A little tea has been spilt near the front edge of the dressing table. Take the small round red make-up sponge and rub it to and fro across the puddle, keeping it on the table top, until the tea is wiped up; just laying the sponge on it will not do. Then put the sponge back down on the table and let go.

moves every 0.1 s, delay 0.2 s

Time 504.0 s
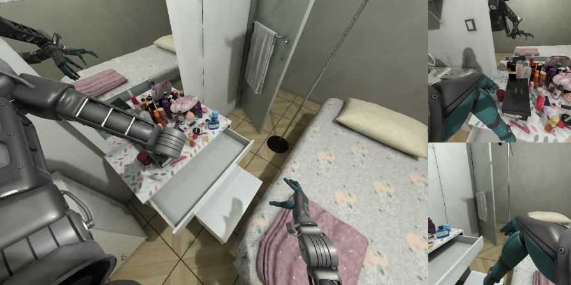C554 R567649297465574558563473573096t515488623i521606624m504606625r487607622e568638162 L447618337507589545599500484096t515512623i521394624m504394625r487393622e390536311

hold
B500501497
B500502489
B500505477
B500507465
B500510454
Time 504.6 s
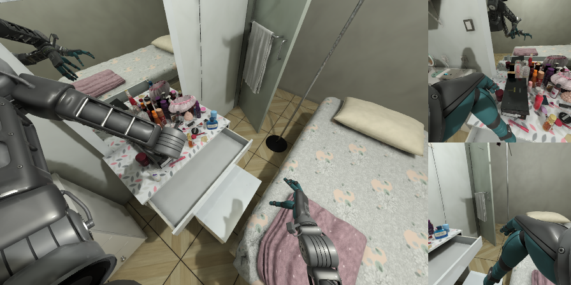C554 R569649296466574558564473572096t515488623i521606624m504606625r487607622e567638161 L449618338508589545598500482096t515512623i521394624m504394625r487393622e392536313

B499512445
B499514437
B498515431
B497516426
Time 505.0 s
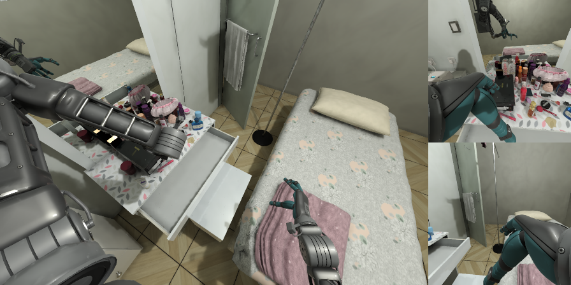C554 R572653291469574560568473568096t515488623i521606624m504606625r487607622e563642157 L455622340510589544597501477096t515512623i521394624m504394625r487393622e396540318

B496517423
B495517421
B494517421
B493516423
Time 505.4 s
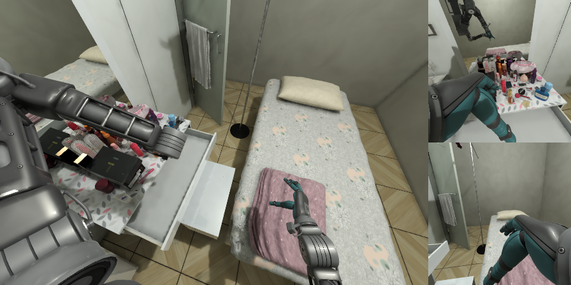C554 R572653291468574560567473569096t515488623i521606624m504606625r487607622e564642156 L454622338510589544597501478096t515512623i521394624m504394625r487393622e396540316

B492514428
B492513434
B493511440
B494509448
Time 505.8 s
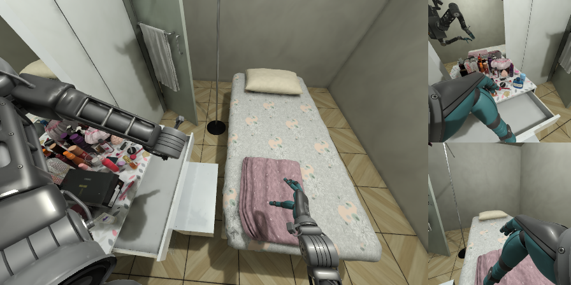C554 R568652292468574559566473570096t515488623i521606624m504606625r487607622e562640157 L451620338509589544598501478096t515512623i521394624m504394625r487393622e393538315

B495507459
B496505470
B497503481
hold
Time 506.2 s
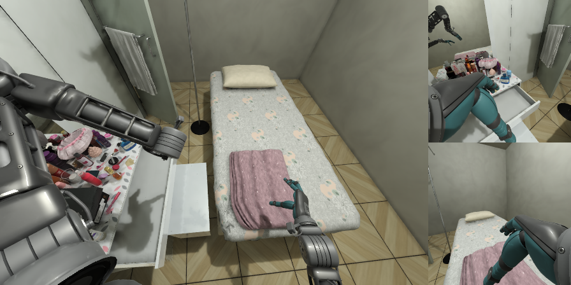C554 R572650291466574559565473571096t515488623i521606624m504606625r487607622e569638156 L453618335508589544598501481096t515512623i521394624m504394625r487393622e396537310

hold
hold
hold
hold
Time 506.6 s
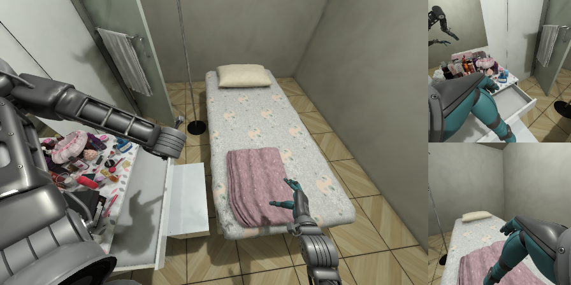C553 R572651300465574558563473573096t515488623i521606624m504606625r487607622e572639165 L452619341507589545598500483096t515512623i521394624m504394625r487393622e395538316

L491505502498498501500t500495501i500505501m500506500r500506500e497498497
L480511505496496501500t500489501i500512501m500512500r500512500e493495492
L469517509493494502500t500487501i500514501m500512500r500512500e485499489
L462521511491492503500t500487500i500511500m500512500r500512500
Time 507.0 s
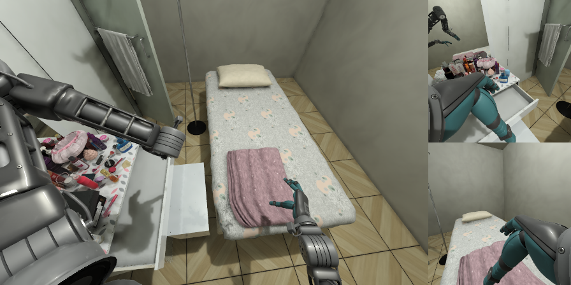C553 R572651300465574558563473573096t515488623i521606624m504606625r487607622e572639165 L448622342505590542599501486091t515507624i521401626m504400625r488399622e393537314

L458524511491491503500t500488500i500511500m500512500r500512500
L457525511491492503500t500488500i500511500m500512500r500512500
L456524512491492503500t500495500i500501500m500501500r500506500
L456524512490491504500t501485499i500506500m500503500r500505500
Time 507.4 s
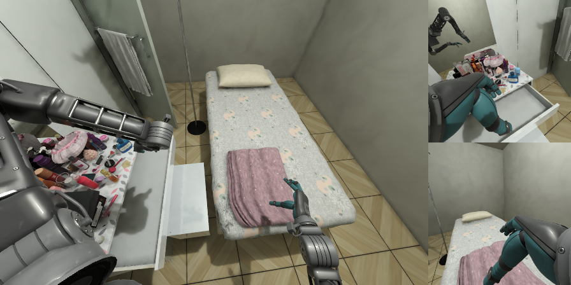C553 R572651300465574558563473573096t515488623i521606624m504606625r487607622e572639165 L430631347498595530600503497060t515491624i521416626m504416625r488415622e387538309

L457524512490491504500t500498500i500502500
L457524512491491503500t500487499i500510499m500507499
L456524512491491503500t499504500i500501500m500503500
L456524511491491504500
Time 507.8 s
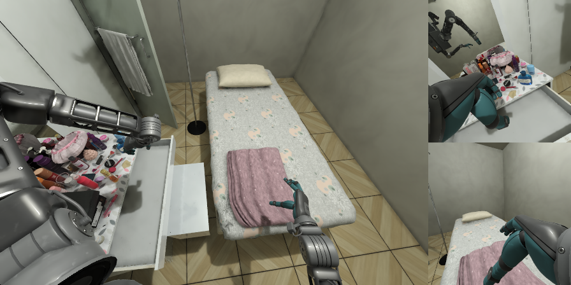C553 R572651300465574558563473573096t515488623i521606624m504606625r487607622e572639165 L414640351491598517599508509049t516483624i521420626m504418625r488420622e385539309

L456524511491491504500
L456525512491491503500
L456525512491491503500
L456524512491492504500
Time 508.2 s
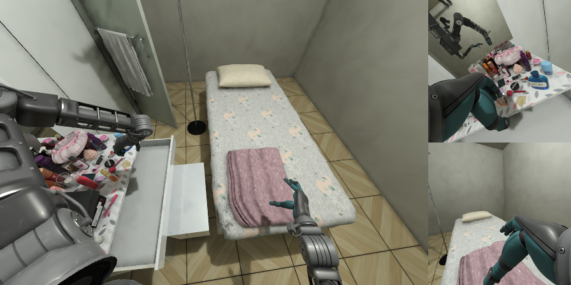C553 R572651300465574558563473573096t515488623i521606624m504606625r487607622e572639165 L392652356485599500596515522050t515485624i521421626m504420625r488420622e383548311

L457525511491492504500
L458526508491491503500
L461527501492492503500
L465527494494494503500
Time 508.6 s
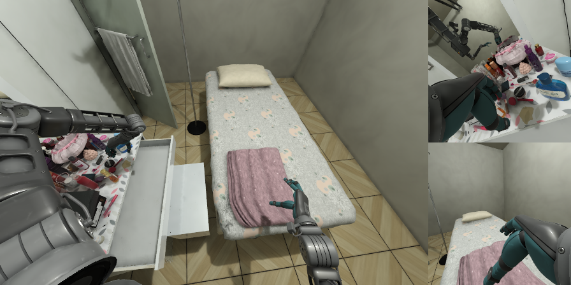C553 R572651300465574558563473573096t515488623i521606624m504606625r487607622e572639165 L373663361482597483592523532050t515486624i521421626m504420625r488420622e379566311

L471526490496496502500
L476524489497497502500
L482518491497497502500
L488512493498498501500
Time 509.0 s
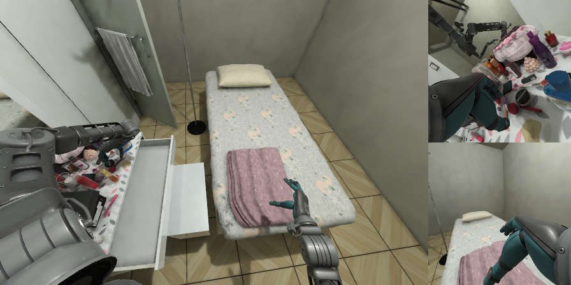C553 R572651300465574558563473573096t515488623i521606624m504606625r487607622e572639165 L361673357481595475589528536050t515486624i521421626m504420625r488420622e377580308

L494506497
hold
hold
hold
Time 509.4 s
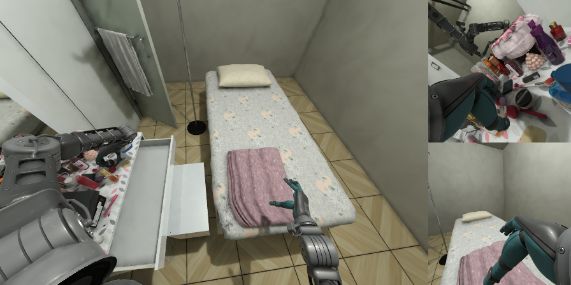C553 R572651300465574558563473573096t515488623i521606624m504606625r487607622e572639165 L356677355480594472588530538050t515486624i521421626m504420625r488420622e377586306

L495508495
L490515491
L488519489
L489519491
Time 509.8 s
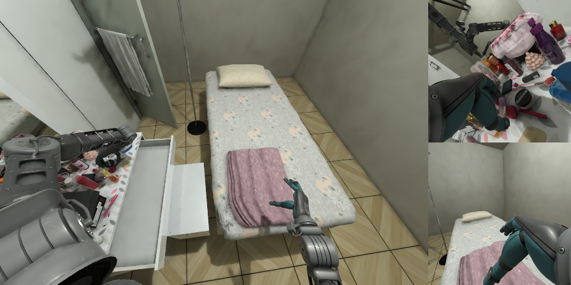C553 R572651300465574558563473573096t515488623i521606624m504606625r487607622e572639165 L354680353480594472588530538050t515486624i521421626m504420625r488420622e376587305

L491518492
L494517493
L496515494
L498513495
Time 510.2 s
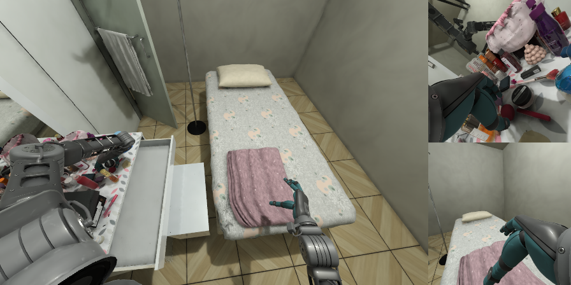C553 R572651300465574558563473573096t515488623i521606624m504606625r487607622e572639165 L350688349480594472588530538050t515486624i521421626m504420625r488420622e377592303

L498507497
hold
hold
L500501500
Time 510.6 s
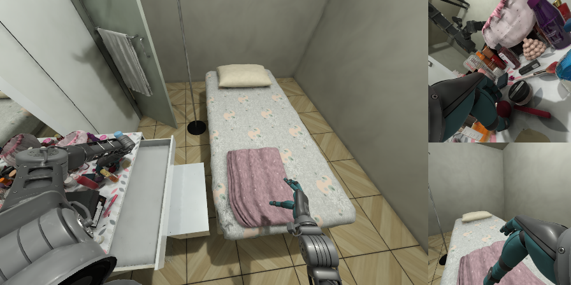C553 R572651300465574558563473573096t515488623i521606624m504606625r487607622e572639165 L349691348480594472588530538050t514486624i521421626m504420625r488420622e377595302

hold
Lt501500501
L501502498t502501501
L501504498
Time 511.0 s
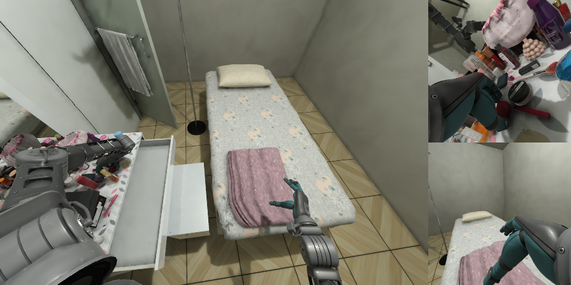C553 R572651300465574558563473573096t515488623i521606624m504606625r487607622e572639165 L349691348480594472588529538050t514485624i521421626m504420625r488420622e377595302

L500500499
hold
Lt502502500
hold
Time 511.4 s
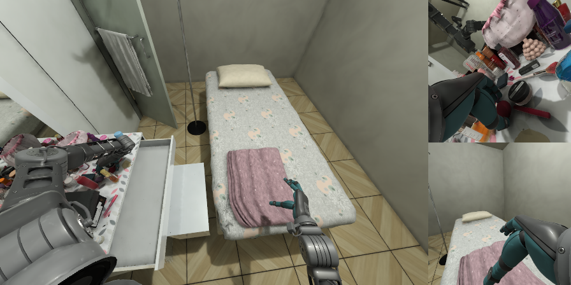C553 R572651300465574558563473573096t515488623i521606624m504606625r487607622e572639165 L349691348480594472588529538050t515485625i521421626m504420625r488420622e377594302

hold
hold
L503500503t501495500i500505500m500505500r500505500
L505500505t500495500
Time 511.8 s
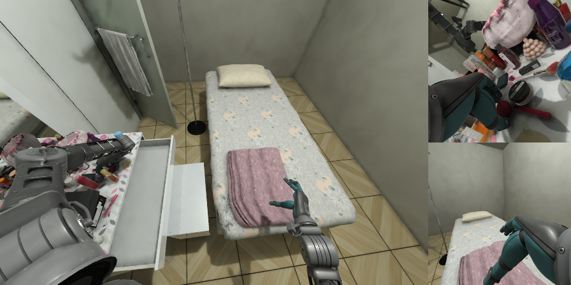C553 R572651300465574558563473573096t515488623i521606624m504606625r487607622e572639165 L349691348480594472588529538050t515485625i521421626m504420625r488420622e377594302

L504500504i500506500m500505500r500505500
Lt499496500i500506500m500505500r500505500
Lt500496500i500506500m500505500r500505500
L500500500t500496500i500506500m500505500r500505500
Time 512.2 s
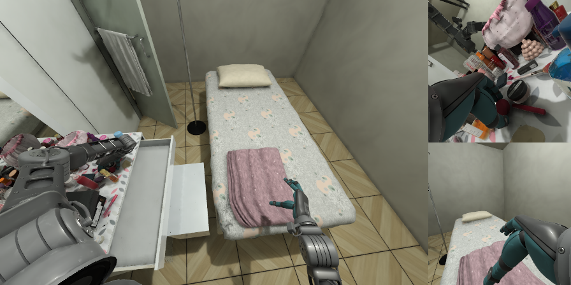C553 R572651300465574558563473573096t515488623i521606624m504606625r487607622e572639165 L351691349480594472588530538038t515480625i521428626m504426625r488426622e378596303

Lt500495500i500506500m500505500r500505500
Lt500495500i500507500m500505500r500505500
Lt500494500i500507500m500505500r500505500
Lt500494500i500507500m500505500r500505500
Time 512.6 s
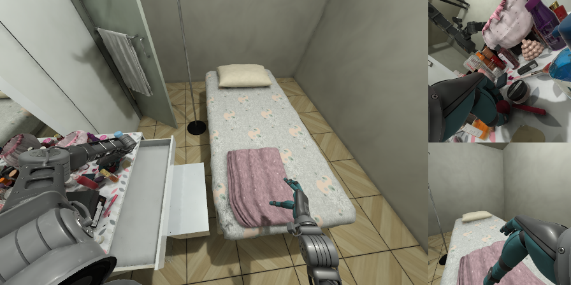C553 R572651300465574558563473573096t515488623i521606624m504606625r487607622e572639165 L351691349480594472588530538029t515476625i521434626m504432625r488432622e378596303

Lt500494499i500508499m500505500r500505500
Lt500493499i500509499m500505500r500505500
Lt500493499i500509499m500506500r500505500
Li500508499m500506500r500505500
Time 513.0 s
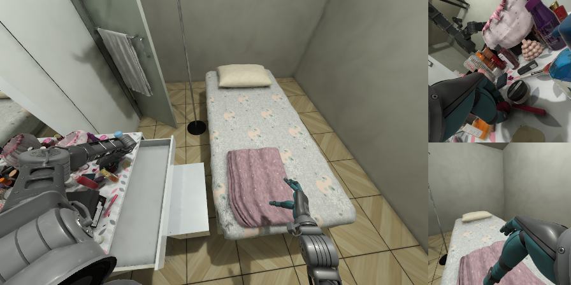C553 R572651300465574558563473573096t515488623i521606624m504606625r487607622e572639165 L351691349480594472588530538017t515472625i521441626m504439626r488439622e378596303

Lt500493500i500509499m500506500r500505500
L501499500t500497499i499509498m500506499r500505500
L504492503i499504499m500507499r500505500
L507485505500501500500t501498499m500507499r500506500
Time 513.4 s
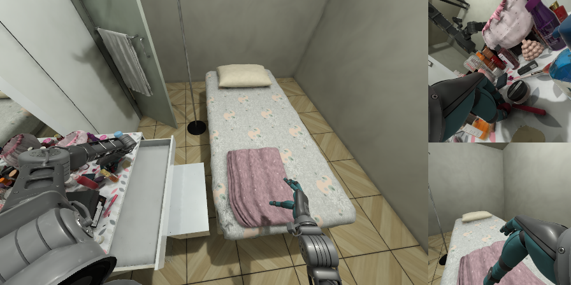C553 R572651300465574558563473573096t515488623i521606624m504606625r487607622e572639165 L351691349480594472588530538010t514470626i522446627m504445626r488445622e378596303

L512486505501504502500i500501499m500506499r500506500
L517491503503507503500t501492499i500504499m500501499
L523497501506510505500t501485496i500508497m500502498
L527500500508513506500t502478494i499511496m500504498
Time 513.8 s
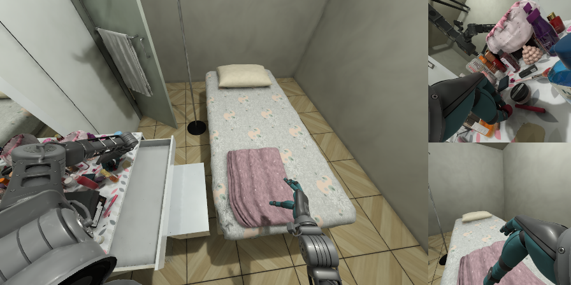C553 R572651300465574558563473573096t515488623i521606624m504606625r487607622e572639165 L356686351476594476589531533007t515472625i521450625m504450626r487452622e377590304

L528503500508513505500t502478493i498512495m501505498
L524505499507512505500m501505498
L517506499505509504500t502481494
L511505500503506502500i500513495
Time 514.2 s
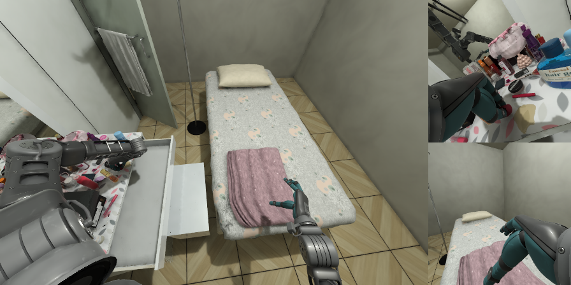C553 R572651300465574558563473573096t515488623i521606624m504606625r487607622e572639165 L365686352466594490591535522002t514467624i520450625m504450625r488453622e376588305

L505503501502503501500
Lt503481494m500505498
hold
Lt503479493
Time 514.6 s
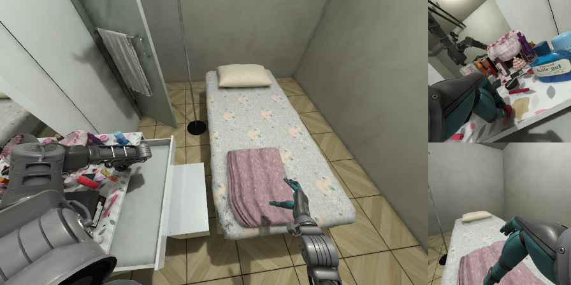C553 R572651300465574558563473573096t515488623i521606624m504606625r487607622e572639165 L369688352462593497591538516001t513467625i521452625m504451625r488453622e376590304

L500500500m500506497
L502503504
L505507507t504479493
L506509508
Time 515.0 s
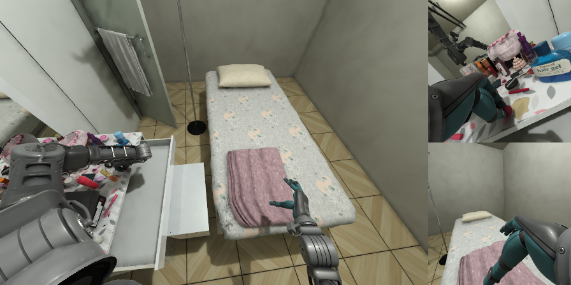C553 R572651300465574558563473573096t515488623i521606624m504606625r487607622e572639165 L369689353463593496591538516001t512467625i521452625m503451625r488453622e377592304

L505508508
L502505511
L500502514
L499501518
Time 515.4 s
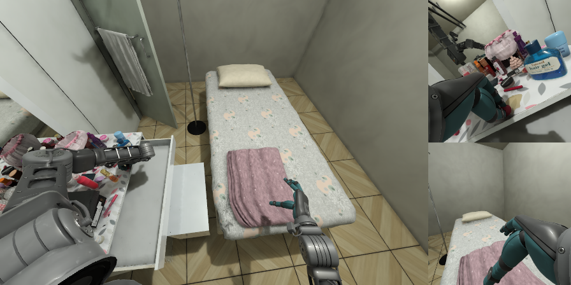C553 R572651300465574558563473573096t515488623i521606624m504606625r487607622e572639165 L371691356462593496591538517000t512467625i521453625m503452625r488453622e379598303

L499501521
L497501520
L495501515501501500500
L495501503
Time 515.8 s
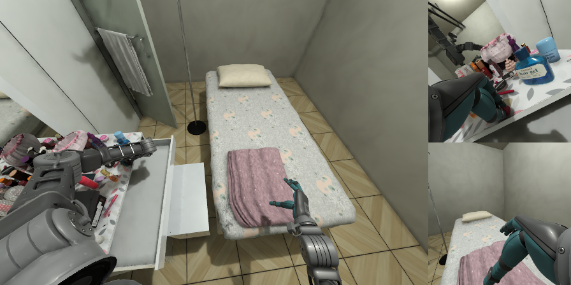C553 R572651300465574558563473573096t515488623i521606624m504606625r487607622e572639165 L370691364463593496591537517000t512467625i521453625m503452625r488453622e383603304

L496501490
L498501481500500500500
L499501477
L498502478e490490495
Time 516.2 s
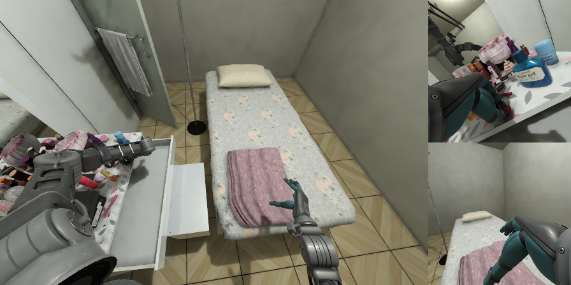C553 R572651300465574558563473573096t515488623i521606624m504606625r487607622e572639165 L369691363463593497591537516000t512467625i521453625m503452625r488453622e382602304

L497502483
L495501496
L494501509
L495502519
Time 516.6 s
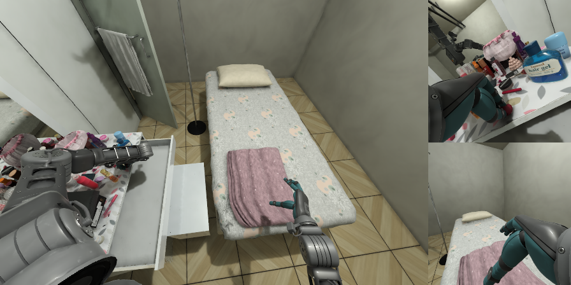C553 R572650300465574558563473573096t515488623i521606624m504606625r487607622e572639165 L368691357462593497591537516000t513468625i521453625m503452625r488453622e378597303

L497502525
L496501523
L495501517
L495501503
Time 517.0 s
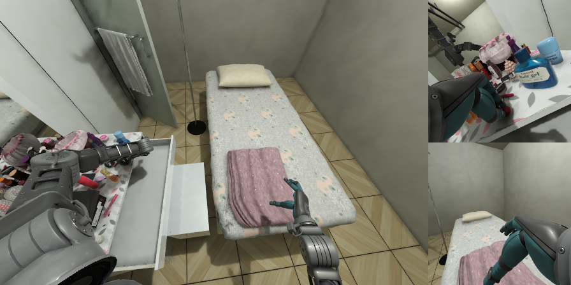C553 R572650300465574558563473573096t515488623i521606624m504606625r487607622e572639165 L366691365463593496591537517000t511467625i521453625m503452625r488453622e382602304

L496501489
L497501479
L499501474
L499502475
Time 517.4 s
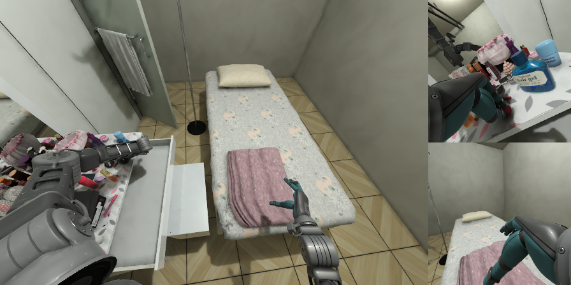C553 R572650300465574558563473573096t515488623i521606624m504606625r487607622e572639165 L364691363463593497591537516000t513468625i521453625m503452625r488453622e380600303

L498502481
L496501494
L494501507
L495502518
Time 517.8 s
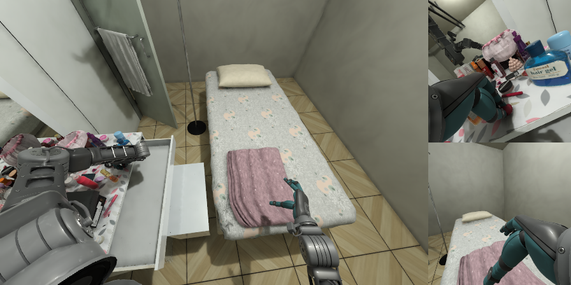C553 R572650300465574558563473573096t515488623i521606624m504606625r487607622e572639165 L364691357462593497591537516000t513468625i521453625m503452625r488453622e377595303

L497502524
L498501522
L498501516
L496501503
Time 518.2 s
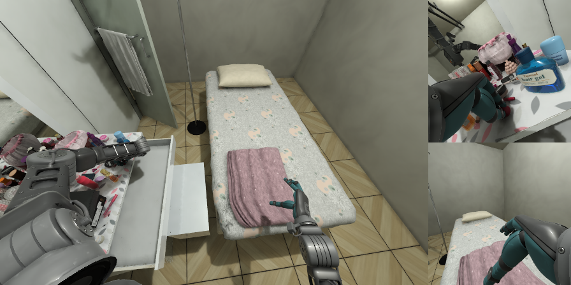C553 R572651300465574558563473573096t515488623i521606624m504606625r487607622e572639165 L362691364463593496591537516000t511467625i521453625m503452625r488453622e380599303

L494501489
L495501478
L498502473e488485494
L501502474
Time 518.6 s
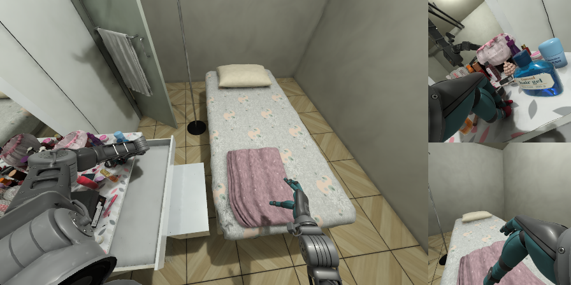C553 R572650300465574558563473573096t515488623i521606624m504606625r487607622e572639165 L360691364463593497591537516000t512467625i521453625m503452625r488453622e380599304

L502502479
L501501488
L500501494
hold
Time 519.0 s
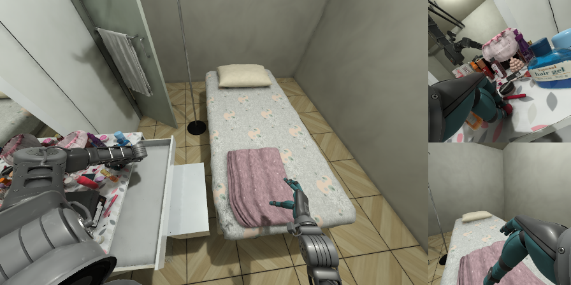C553 R572651300465574558563473573096t515488623i521606624m504606625r487607622e572639165 L361692355462593497591537516000t513468625i521453625m503452625r488453622e376593302

hold
L499497499497497498500
L497493499495493497500
L494490500494489495500
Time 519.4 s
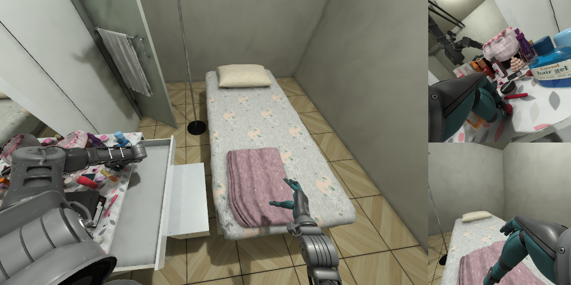C553 R572651300465574558563473573096t515488623i521606624m504606625r487607622e572639165 L361691354464593495591537517000t513468625i521453625m503452625r488453622e376592302

L492490499492486494500
L489494496492486494500
L488500494492487495500
L489503494494491496500
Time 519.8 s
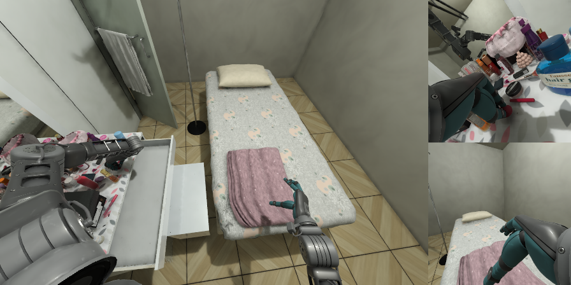C553 R572651300465574558563473573096t515488623i521606624m504606625r487607622e572639165 L358688353474594480590532531000t513468625i521453625m503452625r488453622e377592303

L492505495496494497500
L494508497
L497511498
L499508499
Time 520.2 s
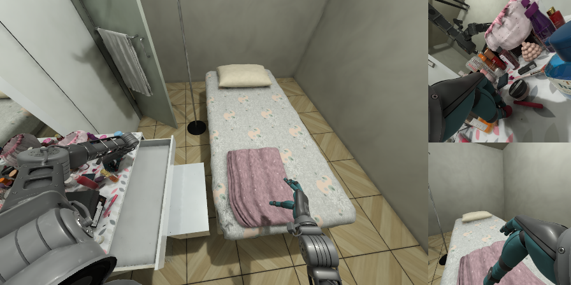C553 R572651300465574558563473573096t515488623i521606624m504606625r487607622e572639165 L354689351481594471588530537000t513468625i521453625m503452625r488453622e378595303

hold
hold
L500502499
Lm501504498
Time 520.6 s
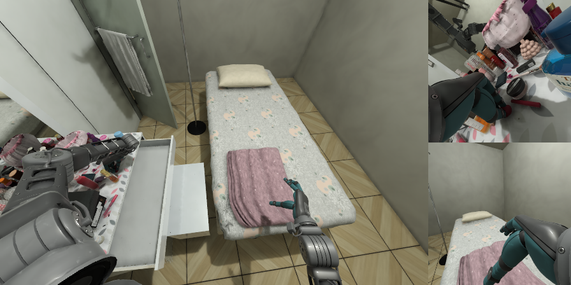C553 R572651300465574558563473573096t515488623i521606624m504606625r487607622e572639165 L354691350480594471588530537000t512468625i521453625m503452625r488453622e379598303

Lt504488496i500500499m501495500r499492501
Lt503506499i501479503m500478502r499481502
Lt502519500i500470500m501470500r499471501
Lt502522500i499475499m501474499r500474499
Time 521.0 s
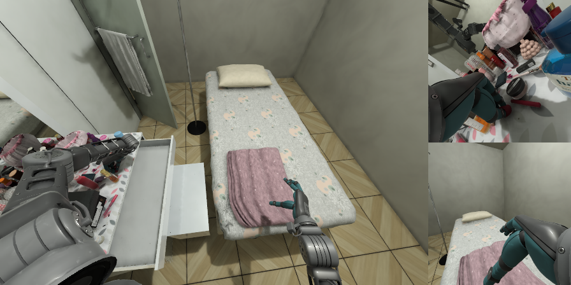C553 R572651300465574558563473573096t515488623i521606624m504606625r487607622e572639165 L354692350480594471588530537008t514467624i522445626m504444626r487445623e379598303

Lt501520500i499481498m501486499r501485498
Lt501511500i499492499m500495500r501493498
Lt501509500i500498500
hold
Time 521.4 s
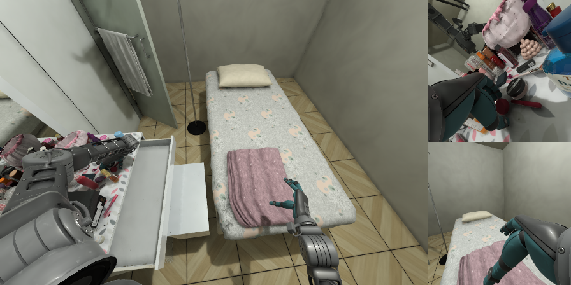C553 R572651300465574558563473573096t515488623i521606624m504606625r487607622e572639165 L353691350480594471588530537052t514486624i521419625m504419625r487420622e379598303

hold
L502500500
L503492502501502501500t502506500
L505482505502504502500
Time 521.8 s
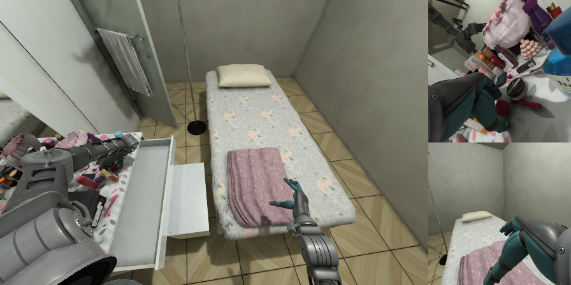C553 R572651300465574558563473573096t515488623i521606624m504606625r487607622e572639165 L354691350480594472588530537055t515489624i521419625m504419626r487418621e379598303

L506472508503505504500t500498500
L508468510503506504500t499496501
L514467509503508504500t499495501
L521468507503508505500
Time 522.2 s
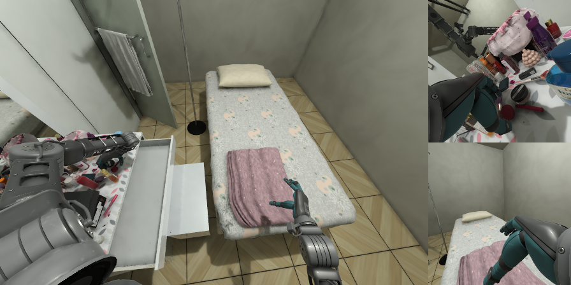C553 R572651300465574558563473573096t515488623i521606624m504606625r487607622e572639165 L356681353474594477589532532057t516491624i521419625m504419626r487418621e376586305

L529470504503508505500
L535472503504509505500
L535475502504508505500
L531479502503507504500
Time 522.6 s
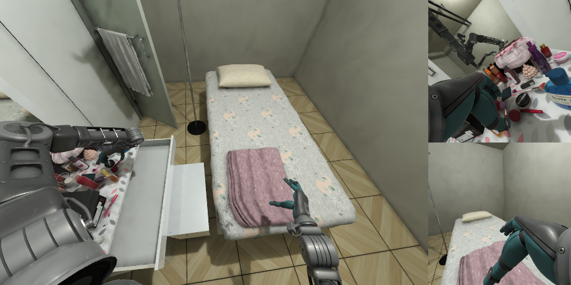C553 R572651300465574558563473573096t515488623i521606624m504606625r487607622e572639165 L368668356464592486590538522054t515488625i521419625m504419626r487418621e378572310

L522485502502505503500
L515490502501503502500
L508495500
L502498500500501500500
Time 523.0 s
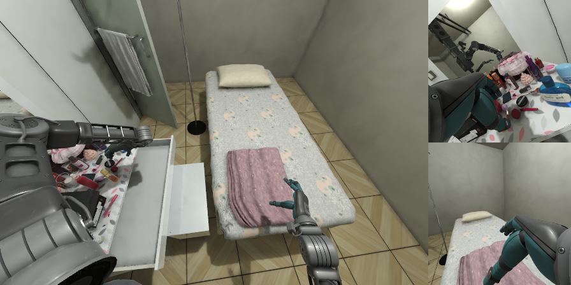C553 R572651300465574558563473573096t515488623i521606624m504606625r487607622e572639165 L378661357459591492589542516054t515488625i521419625m504419626r487418621e378570310

hold
hold
hold
hold
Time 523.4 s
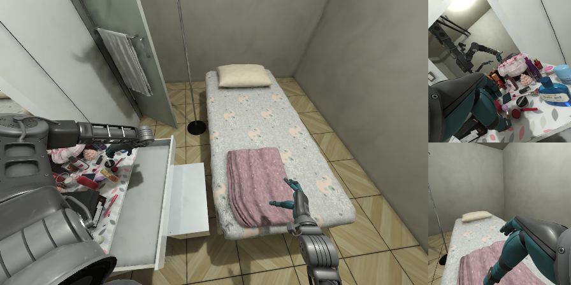C553 R572651300465574558563473573096t515488623i521606624m504606625r487607622e572639165 L378660357459591493590542515054t515488625i521419625m504419626r487418621e379570310

hold
hold
hold
hold
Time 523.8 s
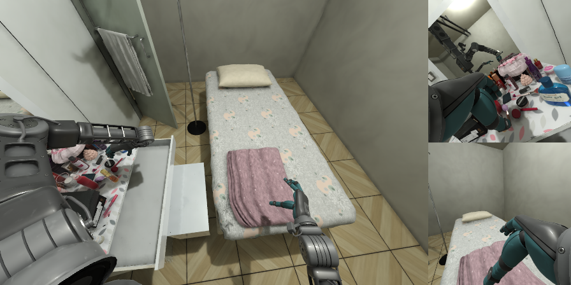C553 R572651300465574558563473573096t515488623i521606624m504606625r487607622e572639165 L378660357459591493590542515054t515488625i521419625m504419626r487418621e379570310

hold
hold
hold
hold
